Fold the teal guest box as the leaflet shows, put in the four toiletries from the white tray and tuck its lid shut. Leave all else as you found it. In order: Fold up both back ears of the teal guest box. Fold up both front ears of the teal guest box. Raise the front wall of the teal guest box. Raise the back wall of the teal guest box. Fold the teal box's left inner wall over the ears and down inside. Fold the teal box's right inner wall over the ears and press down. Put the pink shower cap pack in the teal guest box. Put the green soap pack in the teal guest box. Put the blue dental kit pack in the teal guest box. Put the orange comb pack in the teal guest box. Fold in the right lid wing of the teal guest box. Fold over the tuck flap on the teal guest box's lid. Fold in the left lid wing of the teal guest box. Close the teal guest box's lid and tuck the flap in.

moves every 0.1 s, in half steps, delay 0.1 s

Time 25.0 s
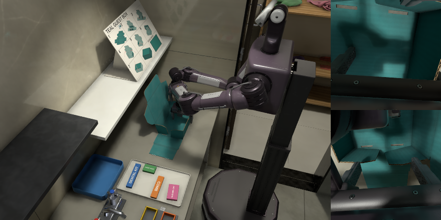C542 R520803598512599503407511535092e599761579 L521823577507599512594498466110e524724502

R522522492501500504500
R511524496504500511500
R507526495506500511500 L505512495
R507522495503500505500 L512486490
L519454486e483480482
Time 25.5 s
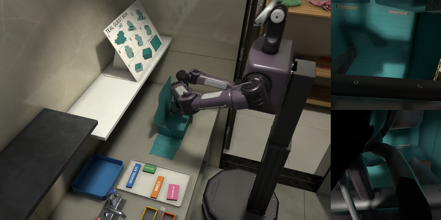C542 R523805597502600507406499535092e607764580 L521823576507599512594497466110e524724501

L515418487499496496500e473464472
R509522496 L503402484500492498500e472458467
L494412472500486500500
L486432458502478502500
L479462444503472505500e479474434
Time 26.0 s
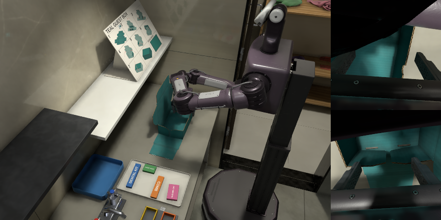C542 R523805597503600507406500535092e607764580 L522802571508599513596496474110e517715489

L473484435503468505500e483474429
L473494433503466505500
L477496438503466505500
L486498462502480502500
L496500489500494500500
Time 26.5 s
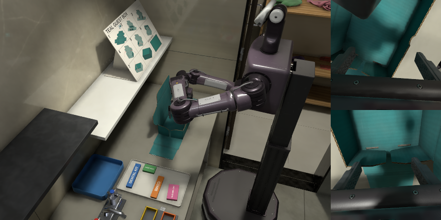C542 R523805597503600507406501535092e607764580 L515798554498599517600501504110e515712471

hold
L502500502
hold
R505522497500500502500
L498500500
hold
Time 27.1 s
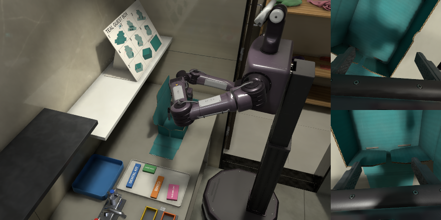C542 R523805597503600507406501535092e607764580 L515798553498599517600501504110e515712471

hold
hold
Le497490503
Le492470509
Le491464512
L500500502e491460512
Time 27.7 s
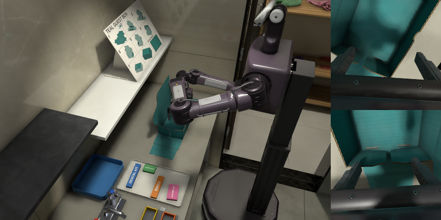C542 R523805597503600507406500535092e607764580 L515798554498599517600501504110e513707472

Le493460515
hold
hold
hold
hold
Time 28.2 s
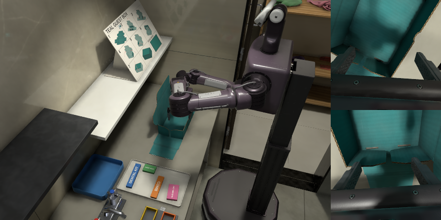C542 R523805597503600507406500535092e607764580 L515798554498599517600501504110e512702474

L487500473502484502460
L474500447503468507460
L469502436505464507460e507498438
L468502438505464507500e509496439
L468500438505464507460e513498439
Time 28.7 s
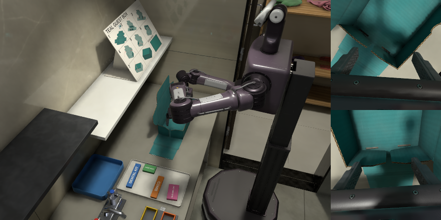C542 R523805597503600507406500535092e607764580 L508798541489598518595505530085e514702460

L470500438503464505460
L470502440503464505460
L469504442503464507460
L469508444503464507460
L469512446505464507460
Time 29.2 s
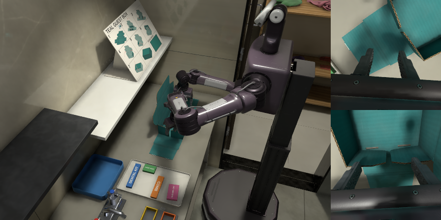C542 R523805597503600507406500535092e607764580 L499799524477596515579509561030e519702445

L466516448505464507470e517504467
L466522448503464507500e513504476
L465524452503464507500e510504480
L467526454503466507500
L467526454505466507500
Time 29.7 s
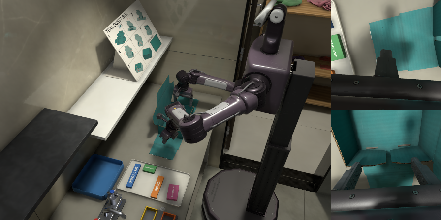C542 R523805597503600507406500535092e607764580 L490805510467594509553510584000e523704438

L468530456505464505500
L473546464503470505500
L481562473501480504500
L491558486500490502500
L498544500
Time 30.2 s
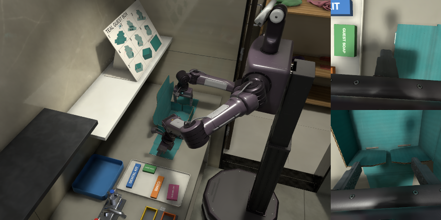C542 R523805597503600507406501535092e607764580 L483819500462592503531510595000e524710438

L503530505e494514517
L505520507e493506515
L505508513
L508500520
L508494518502500500500
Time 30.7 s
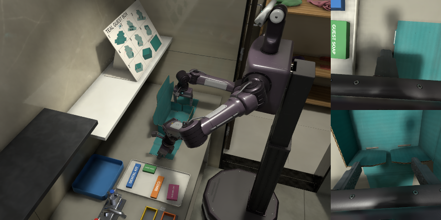C542 R523805597503600507406501534092e607764580 L484823503462592503531510595000e523712441

L504488509
L504478509
L504470511504502499500
L506464518509504496500
L508460522513506495500
